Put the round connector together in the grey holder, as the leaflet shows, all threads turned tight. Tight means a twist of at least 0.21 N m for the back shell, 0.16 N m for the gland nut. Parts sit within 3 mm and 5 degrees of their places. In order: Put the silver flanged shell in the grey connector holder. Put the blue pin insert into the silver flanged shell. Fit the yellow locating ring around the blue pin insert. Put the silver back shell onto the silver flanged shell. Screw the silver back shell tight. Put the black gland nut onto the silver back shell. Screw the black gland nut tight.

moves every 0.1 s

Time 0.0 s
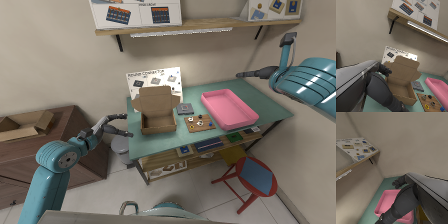C546 R578550345472546584596511526096t515488623i521606624m504606625e623555264 L456595322579550537545495411096t515512623i521394624m504394625e414610222 E503546

hold
R501501500
R503504500499499497500
R508510499498498493500
R514518498496498489500
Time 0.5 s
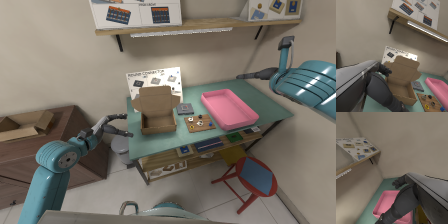C546 R579552345474549583596506527096t515488623i521606624m504606625e624555262 L456595322579550537545495411096t515512623i521394624m504394625e414610222 E503546

R520525497494496484500
R525531495492494479500
R530537490489493475500
R535543484486491472500
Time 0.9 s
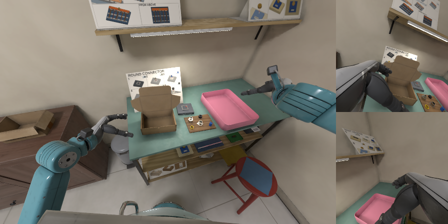C546 R590566342485565574592482535096t515488623i521606624m504606625e629553251 L456595322579550537545495411096t515512623i521394624m504394625e414610222 E503546

R539547477483489469500
R543550469480487466500
R546551460477484464500
R548551451474482464500
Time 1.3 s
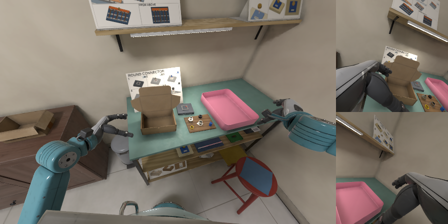C546 R610589328511585551565455561096t515488623i521606624m504606625e635545233 L456595322579550537545495411096t515512623i521394624m504394625e414610222 E503546

R548548441470480464500
R547542432467479465500
R545535425465477467500e492457463
R543527420464476470500e488454466
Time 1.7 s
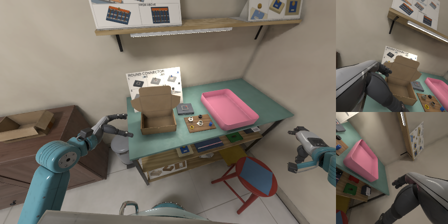C546 R631607298547586518517471594096t515488623i521606624m504606625e633528215 L456595322579550537545495411096t515512623i521394624m504394625e414610222 E503546

R539518417464476473500e484453473
R534509417464477477500e480453480
R528501420465478481500e478455486
R522494425467479484500e477457492
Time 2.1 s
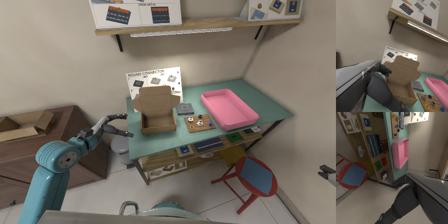C546 R647611261573568498480524595096t515488623i521606624m504606625e625508206 L456595322579550537545495411096t515512623i521394624m504394625e414610222 E503546

R517489431469481487500e477462496
R513487439472484491500e478467500
R510486450477487493500e480472502
R507486460482490495500e484478504
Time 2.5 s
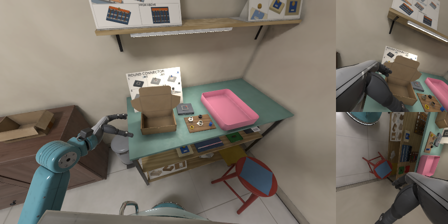C546 R654605234584554493465563569096t515488623i521606624m504606625e616493204 L456595322579550537545495411096t515512623i521394624m504394625e414610222 E503546

R504489471486493497500e488484504
R502493482491495498500e492490504
R501497491495498499500e496495503
Re499498501
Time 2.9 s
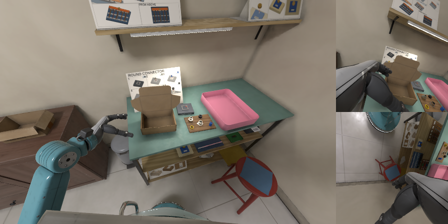C546 R655601225586550493462574556096t515488623i521606624m504606625e612488205 L456595322579550537545495411096t515512623i521394624m504394625e414610222 E503546

hold
hold
hold
B501500505
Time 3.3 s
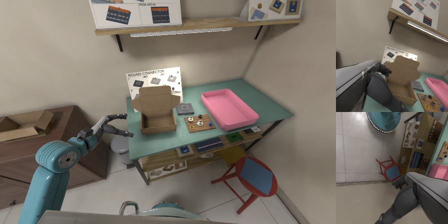C546 R655601225586550492462574556096t515488623i521606624m504606625e612488205 L456595322579550537545495411096t515512623i521394624m504394625e414610222 E503546

B503500513
B506501523
B508502532
B510502540
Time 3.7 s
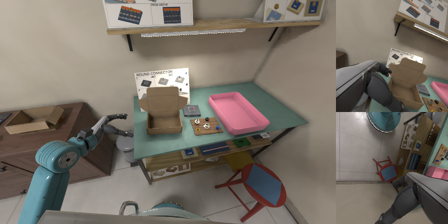C546 R655601225586550492462574556096t515488623i521606624m504606625e611488203 L456595322579550537545495411096t515512623i521394624m504394625e414610223 E503546

B512502547
R500500500 B514502554
B515503561
B516504567
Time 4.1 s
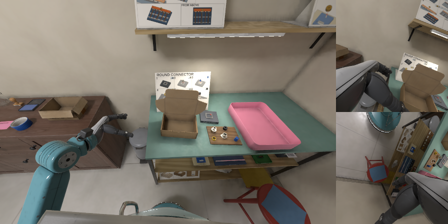C546 R655602225586550492462574556096t515488623i521606624m504606625e611488201 L456595322579550537545495411096t515512623i521394624m504394625e414610223 E503546

B517504571
B518504575
R500500500 B519504577
B519504578
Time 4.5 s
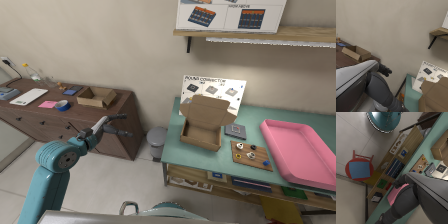C546 R655601225586550492462574556096t515488623i521606624m504606625e611488201 L456595322579550537545495411096t515512623i521394624m504394625e414610223 E503546

B519504579
B519504578
B519504576
B518503573
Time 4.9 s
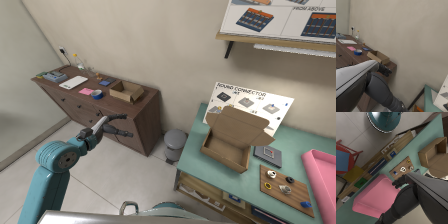C546 R655601225586550492462574556096t515488623i521606624m504606625e611488201 L456595322579550537545495411096t515512623i521394624m504394625e414610223 E503546

B517503568
B515503563
B514503558
B512503551
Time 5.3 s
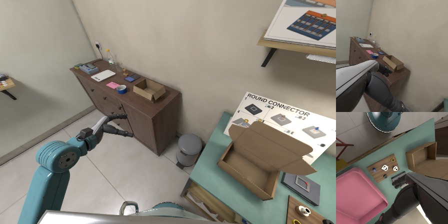C546 R655601225586550492462574556096t515488623i521606624m504606625e611488202 L456595322579550537545495411096t515512623i521394624m504394625e414610223 E503546

B511502543
B509501535
B506501526
B504501517
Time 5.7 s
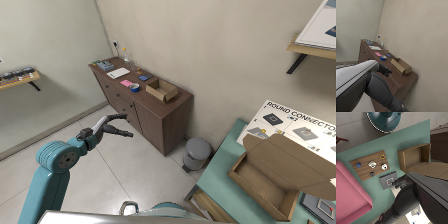C546 R655601225586550492462574556096t515488623i521606624m504606625e611488204 L456595322579550537545495411096t515512623i521394624m504394625e414610222 E503546

B502500508
hold
hold
hold
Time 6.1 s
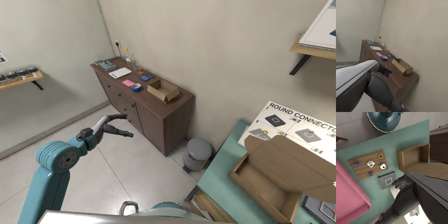C546 R655601225586550492462574556096t515488623i521606624m504606625e611488205 L456595322579550537545495411096t515512623i521394624m504394625e414610222 E503546

hold
hold
hold
hold
R500503500e499503498 L500503500e504504500
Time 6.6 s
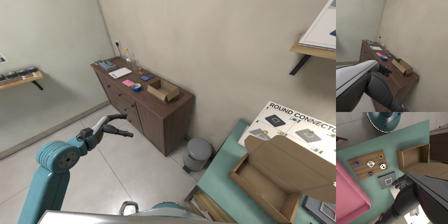C546 R655601225586550492462574556096t515488623i521606624m504606625e612488205 L456595322579550537545495411096t515512623i521394624m504394625e414609222 E503546

R500509500e498510495 L500510501e507511500
R500516501e497518493 L500520502499500500500e506518501
R500522500e499524494 L500528503498500500500e503521500
R500526500e501527495 L500532503498500500500e502520498
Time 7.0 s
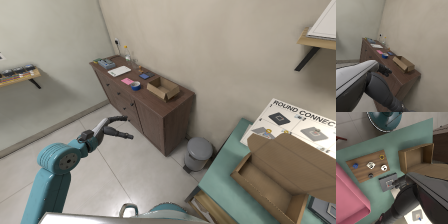C546 R655602223586550492462574556096t515488623i521606624m504606625e611488201 L456598321579550536545494411096t515512623i521394624m504394625e416609220 E503546

R500525500499500500500e501526496 L500530502498500500500e501519498
R500522500e498522497 L500527501e500519500
R500519500e495520497 L500524502499500500500e500520502
R500519500e495521497 L500525502498500500500e500520503
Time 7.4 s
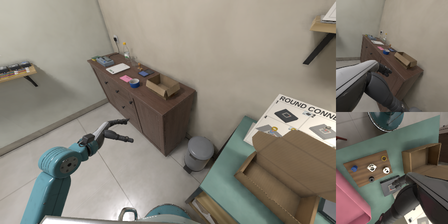C546 R654603220586550492462574555096t515488623i521606624m504606625e611490196 L456601319579551535545492411096t515512623i521394624m504394625e416609217 E503546

R500520500e496522496 L500526502498500500500e500520502
R500521500e496522496 L500527502498500500500e500520501
R500519500e494521496 L500524502498500500500e500520503
R500513500501500500500e489516495 L500517501e499520505
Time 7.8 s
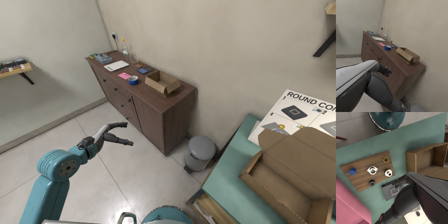C546 R654602217586550492462574556096t515488623i521606624m504606625e608490191 L456602316579552533545489411096t515512623i521394624m504394625e416608214 E503546

Re491508495 L500508500
R499501499
hold
hold
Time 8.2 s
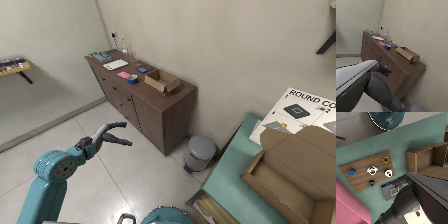C546 R654601216586550492462574556096t515488623i521606624m504606625e606491189 L456602315579552533545489411096t515512623i521394624m504394625e416609214 E503546

L500501501
E498500
E486499
E463497
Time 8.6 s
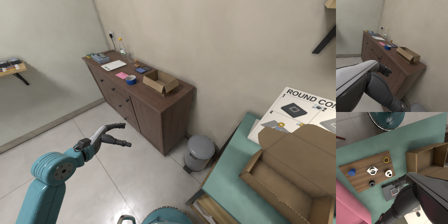C546 R654601221587550495461574555096t515488623i521606624m504606625e607491193 L453602314577552536548489413096t515512623i521394624m504394625e416609211 E501546

E433495
E403492
E377490
E358489
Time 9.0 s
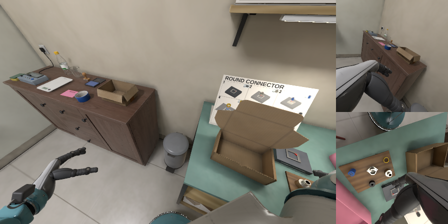C544 R643602287581550532441574533096t515488623i521606624m504606625e612491241 L421602286555552565580489441096t515512623i521394624m504394625e431610177 E476544

E346488
E343488
E349489
E363490
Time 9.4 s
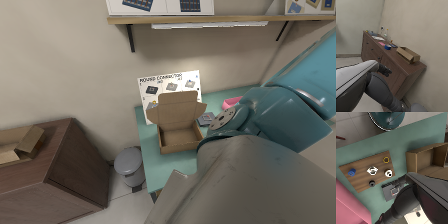C541 R574603364542550576434574488096t515488623i521606624m504606625e579493309 L403604223502552585599489505096t515512623i521394624m504394625e479611145 E437541

E385491
E413493
E445496
hold
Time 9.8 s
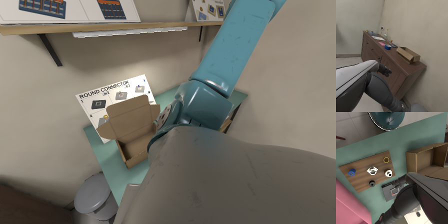C540 R520604382512550586442574465096t515488623i521606624m504606625e544493332 L411604188471552580591489540096t515512623i521394624m504394625e510612143 E416539

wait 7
Ri501500500
Ri502500500m501500500
Ri502500500m502500500
Rm502500500
hold
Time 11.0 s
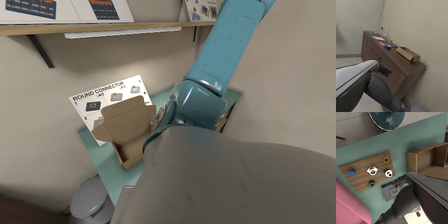C540 R516604382510550586443574464096t515488623i523606624m506606625e542493333 L412604186469552579590489542096t515512623i521394624m504394625e512612144 E414539

hold
hold
R504504492497502498500t500501500i501497501m500499500
R508509483493505495500t500506501i501490501m500493500
R512515473488508493500t500511501i500486501m500488500
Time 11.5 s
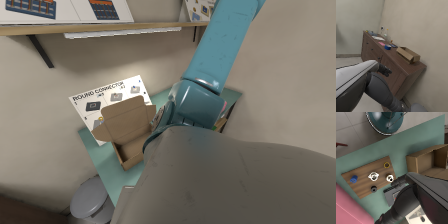C540 R519606377517555582445574461093t515492624i524598626m506602625e538492335 L412604186469552579590489542096t515512623i521394624m504394625e512612144 E414539

R514520465483511491500t500515501i500488500m500488500
R513520463479513491500t500513500i500489500m500488500
R510519465477514492500t500512500i500489500m500488500
R505514472477515495500t500513500i500489500m500488500
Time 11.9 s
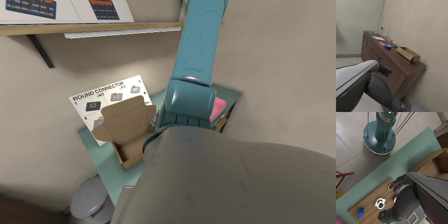C540 R525616360538574556445566450061t515508624i524583626m506586625e523492342 L412604186469552579590489542096t515512623i521394624m504394625e512612144 E414539

R500509479477516497500t500513500i500489500m500488500
R494504488477516499500i500495500m500490500
R489500496477516502500t500502500i500496500m500495500
R484495503478517504500t500502500m500497500
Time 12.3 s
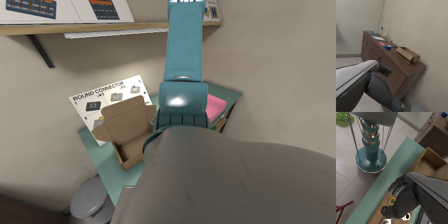C540 R522617355546587518431548445042t515518624i524575626m506575625e511495346 L412604186469552579590489542096t515512623i521394624m504394625e512612144 E414539

R482493508479518505500t500504499i500495499m500498499
R483493512481519506500t500501500i500499500m500499500
R487496516485521508500t500503500i500498500m500498500
R496500521493523509500t500499500i500501500m500500501
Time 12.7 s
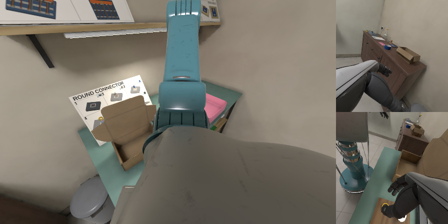C540 R515615359537591482413527460037t515521624i524572625m506573625e511501351 L412604186469552579590489542096t515512623i521394624m504394625e512612143 E414539

R505505524500525510500i500501500
R514509525507525512500t500499500
R520513525513523512500
R523514523516521512500
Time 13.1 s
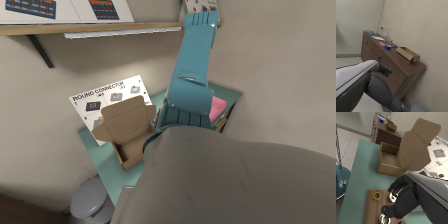C540 R520619371514598485401513496039t515520624i524574625m506574626e524507352 L412604186469552579590489542096t515512623i521394624m504394625e512612143 E414539

R523513520516518511500e547512489
R519510514513514509500e539511489
R513507509508509506500e525509492
R506504504504504503500
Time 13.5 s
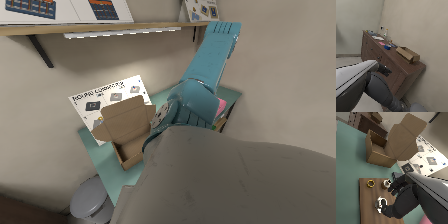C540 R527623377500600499401500516039t515520624i524574625m506574626e540512348 L412604186469552579590489542096t515512623i521394624m504394625e512612144 E414539

hold
R500500500
hold
R500502500
R500510501
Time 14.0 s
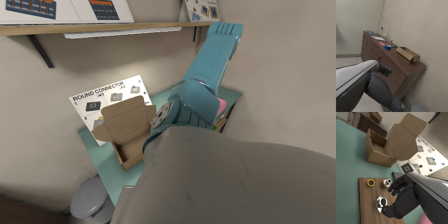C540 R527624377500600500401500516039t515520624i524574625m506574626e541513348 L412604186469552579590489542096t515512623i521394624m504394625e512612144 E414539

R500519501
R500522501
R500519500
R500511500
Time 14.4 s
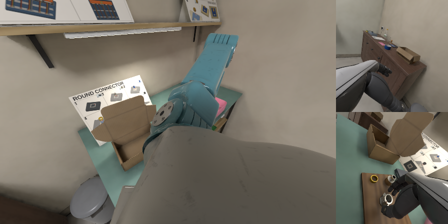C540 R527632377499600500401500516039t515520624i524574625m506574626e541520350 L412604186469552579590489542096t515512623i521394624m504394625e512612144 E414539

hold
hold
hold
Rt500505500i500494500m500493499
Rt500511500i500489500m500488499
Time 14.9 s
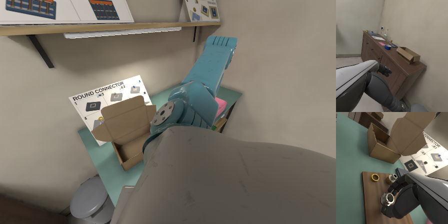C540 R527633377500600500401500516037t515521624i524572625m506573626e541521351 L412604186469552579590489542096t515512623i521394624m504394625e512612144 E414539

Rt500511500i500488500m500488500
Rt500509500i500494500m500495500
Rt500499500i500499500m501500500
Rt500506498i499496499m500497498
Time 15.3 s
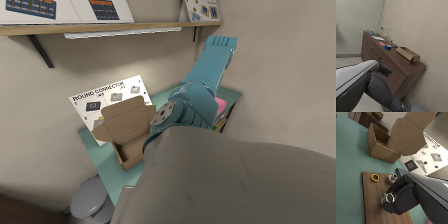C540 R527633377500600500401500516020t515528625i524564626m506564626e541521351 L412604186469552579590489542096t515512623i521394624m504394625e512612144 E414539

Rt501513496i498493498m500493497
Rt502519494i498490497m499491496
R499495500500498500500
R498485501500494500500t502518494i499489496m500490496
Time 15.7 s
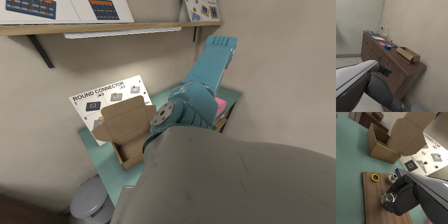C540 R527632377500600500401500515018t515530624i524563626m506562625e541520351 L412604186469552579590489542096t515512623i521394624m504394625e512612144 E414539

R495478503500485499500m500491497
R488477507500473500500
R482482510500465500500i498490497
R478489511500462500500
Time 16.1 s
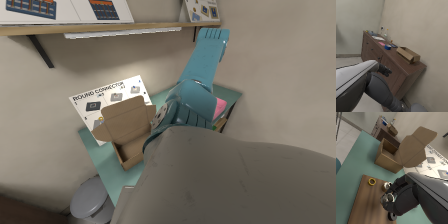C540 R522623380500600500402500478017t516530624i524562625m506562625e533516353 L412604186469552579590489542096t515512623i521394624m504394625e512612144 E414539

R477493512500461500500
R477496513499460500500
R476498513499460500500
R476499513500460500500
